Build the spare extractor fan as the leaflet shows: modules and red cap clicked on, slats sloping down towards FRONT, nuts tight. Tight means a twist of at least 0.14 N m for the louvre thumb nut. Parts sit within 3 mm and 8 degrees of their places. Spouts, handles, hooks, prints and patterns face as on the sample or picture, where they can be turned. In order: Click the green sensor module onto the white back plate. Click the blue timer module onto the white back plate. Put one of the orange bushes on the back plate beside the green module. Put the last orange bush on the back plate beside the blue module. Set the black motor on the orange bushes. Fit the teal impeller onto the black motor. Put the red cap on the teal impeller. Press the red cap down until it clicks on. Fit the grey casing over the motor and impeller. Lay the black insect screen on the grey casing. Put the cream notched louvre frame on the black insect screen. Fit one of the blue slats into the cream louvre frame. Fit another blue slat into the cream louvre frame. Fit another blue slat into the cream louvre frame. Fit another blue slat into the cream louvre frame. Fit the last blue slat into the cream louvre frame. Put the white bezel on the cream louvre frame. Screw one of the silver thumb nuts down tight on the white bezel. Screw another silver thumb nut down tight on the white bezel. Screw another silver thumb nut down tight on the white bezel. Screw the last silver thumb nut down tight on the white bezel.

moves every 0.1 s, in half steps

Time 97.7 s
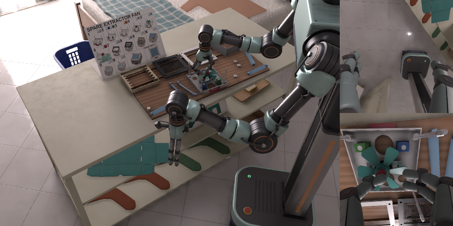C546 R539783601498600500412498452028t500474637i512518631m488518631e618730584 L504757453500600500520500598126t500575645i512426647m488426647e578724439

Rt500498499
Rt500500498
Rt500501497
R504498501t500502497
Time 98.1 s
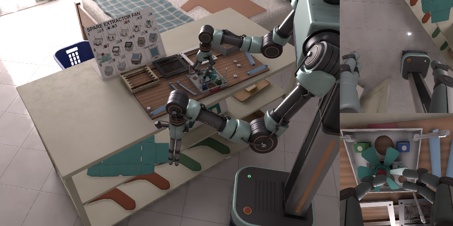C546 R540783601498600499412498452027t500474634i512518631m488518631e619730584 L504757453500600500520500598126t500575645i512426647m488426647e578724439

R502490502t500503497
R502480500t500505497
R502474500t500505497
R502474500
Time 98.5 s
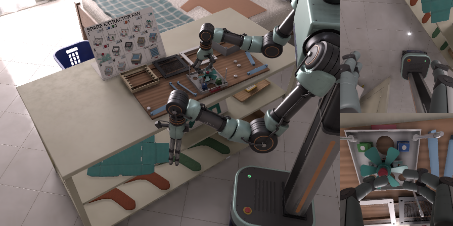C546 R540780601498600499412498452023t500479631i512518631m488518631e619730584 L504757453500600500520500598126t500575645i512426647m488426647e578724439

R502480500
R502490500
hold
hold
Rt500499501i500502501m500502501
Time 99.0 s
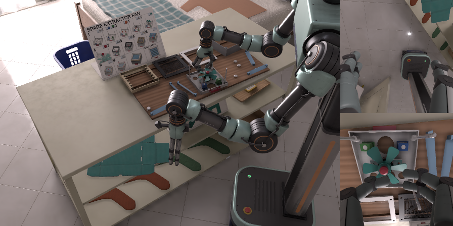C546 R540778601498600499412498452021t500480630i512518631m488518631e618730585 L504757453500600500520500598126t500575645i512426647m488426647e578724439

Rt500485508i500515509m500515509
Rt500456512i500544514m500545514
Rt500436503i500565505m500565505
R502498500t500435490i500567490m500567490
